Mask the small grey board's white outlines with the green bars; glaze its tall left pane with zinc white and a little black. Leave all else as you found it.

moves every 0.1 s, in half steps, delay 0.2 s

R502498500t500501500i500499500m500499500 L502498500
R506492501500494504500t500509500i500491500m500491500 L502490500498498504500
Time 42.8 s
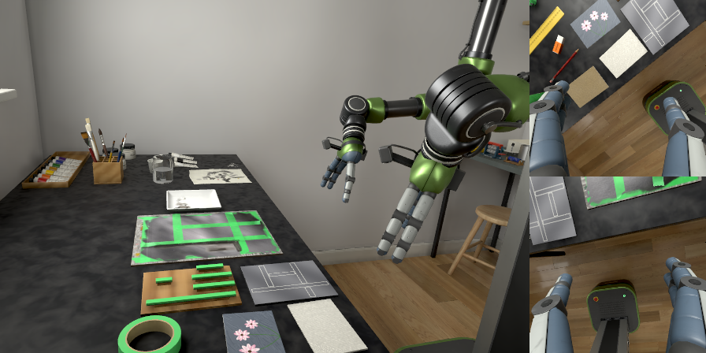C517 R555586499474596488482507598126t500425646i512574647m488574647e650514531 L559566388476597507548505587126t500575645i512426647m488426647e642501405

R514480499497486510500t500512500i500488500m500488500 L504478502495496512500
R522466500494478517500t500511500i500489500m500489500 L506454503492492523500
R528456501492474521500t500510499i500490499m500490499 L510430501491488533500
R532452501492470523500t500511500i500489500m500489500 L521404494490482541500
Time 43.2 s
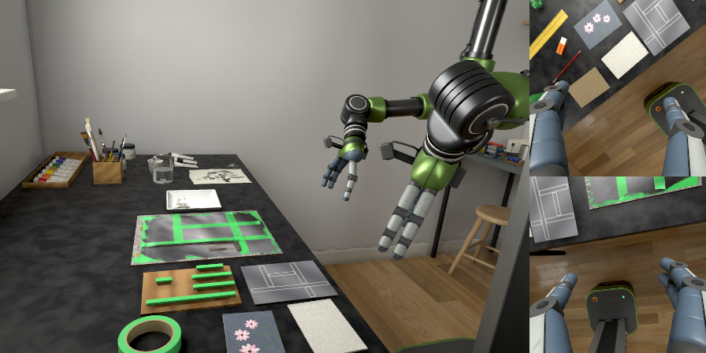C517 R557584498471595485476508597109t500436646i512562647m488562647e653514531 L559564388471596505546510588126t500575645i512426647m488426647e646504407

R532450499491468525500t500511500i500489500m500489500 L536388486489474545500
R530450499491468525500t500512500i500488500m500488500 L555384473492468543500
R530450499491468525500t500511500i500489500m500489500 L572392461496462540500
R530448499491468525500t500511500i500489500m500489500 L590408449501458532500
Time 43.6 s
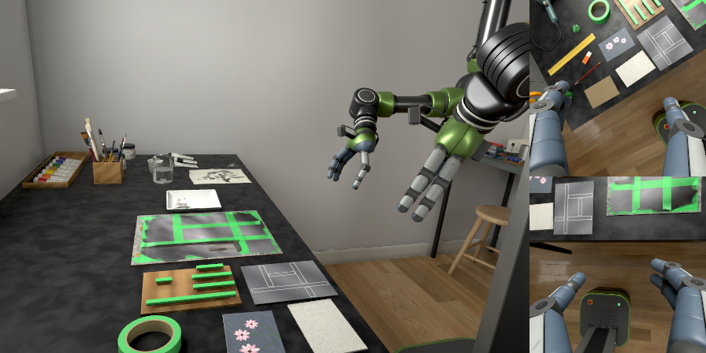C517 R561576498462589475458508591084t500448646i512550647m488550647e661514532 L563547386450586494531524592126t500575645i512426647m488426647e661510413

R532448499489468527500t500511500i500488500m500488500 L601424440503454526500
R532448499489470527500t500512500i500488500m500488500 L609440433506450521500
R532448499489470527500t500512500i500488500m500488500 L614454429508448517500
R530452499489472525500t500512500i500488500m500488500 L616462429511446515500
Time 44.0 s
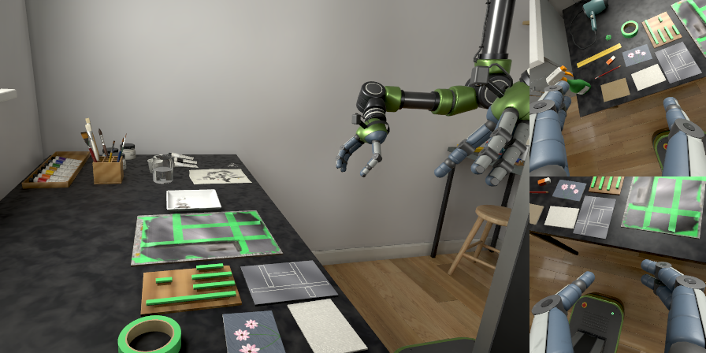C517 R566567498455581463442505581058t500462646i512537647m488537647e667513531 L578533376439577481503526596126t500575645i512426647m488426647e677513419

R528456501490476523500t500513500i500488500m500488500 L618466430512444515500
R520468500492482517500t500506500i500495500m500495500 L618468430512442515500
R512480501t500509497i500493498m500493498 L616468428512442515500
Rt500504500i500496500m500496500 L616468427513442513500
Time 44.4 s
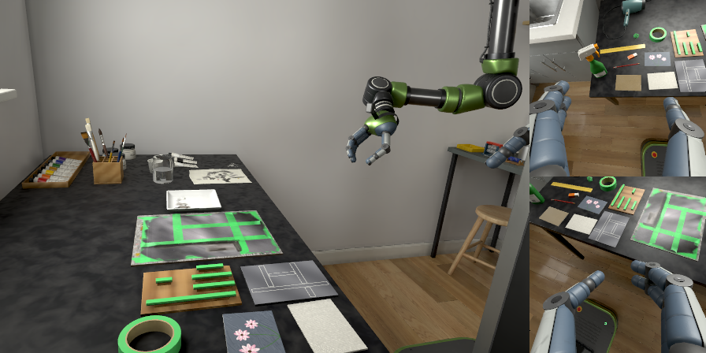C517 R571560497450572452431501572031t500476646i512524647m488524647e672512530 L597527364441574467471518594126t500575645i512426647m488426647e687514428

Rt500507498i500494499m500494499 L616470429512440515500
Rt500514495i500489497m500489497 L609472433511444515500
Rt500503499i500498499m500498499 L601472438511448515500
Rt500509497i500492498m500492498 L584476448507458511500
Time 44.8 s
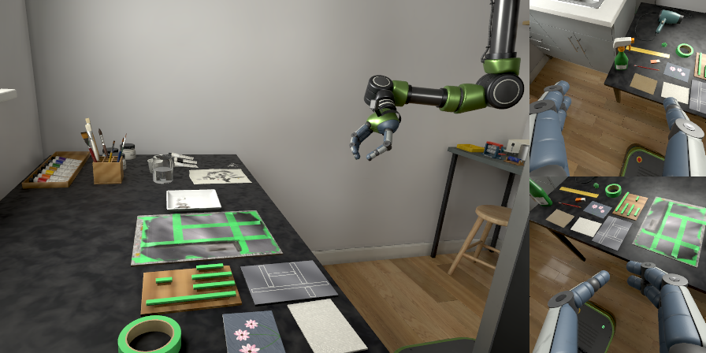C517 R571559497450571450429500571017t500483644i512518646m488518646e672512530 L616522352448572454440507580126t500575645i512426647m488426647e689513436

Rt500493504i500504502m500504502 L566482461505466509500
L545490474503478506500
hold
L511496495
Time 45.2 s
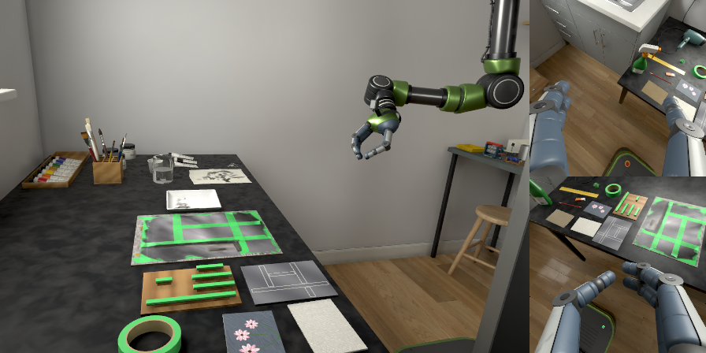C517 R571559497450571450429500571015t500484645i512516646m488516646e672512530 L628519344454571447425500566126t500575645i512426647m488426647e688513439

L504498498500498500500
Rt500499500 L502498500
hold
hold
hold
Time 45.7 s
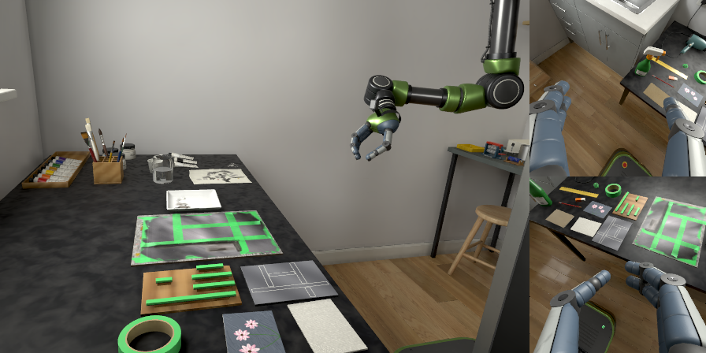C517 R571559497450571450429500571021t500480646i512518646m488518646e672512530 L629519343454571446423500564126t500575645i512426647m488426647e688513439

hold
L504498502
hold
R504498500
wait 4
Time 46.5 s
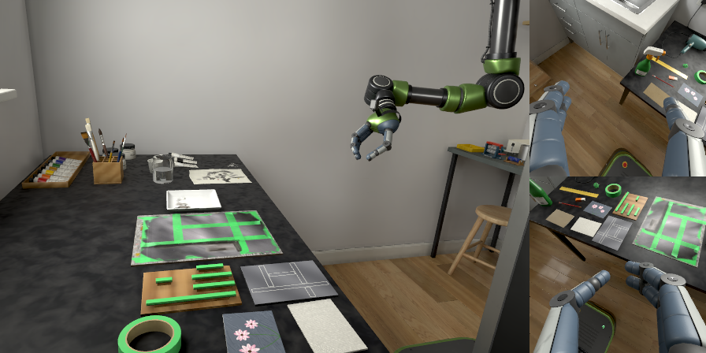C517 R571558497450571450429500571021t500480646i512518646m488518646e672512530 L629518344454571446423500564126t500575645i512426647m488426647e688513439

B504500500
B511499500
B519498500
B526497500
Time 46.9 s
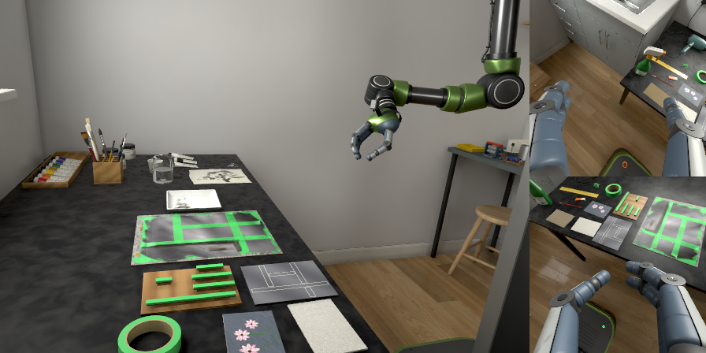C517 R571558497450571450429500571021t500480646i512518646m488518646e670512530 L629518343454571446423500564126t500575645i512426647m488426647e686513439

B533496500
B539495500
R496502502 B545495500
B550494500
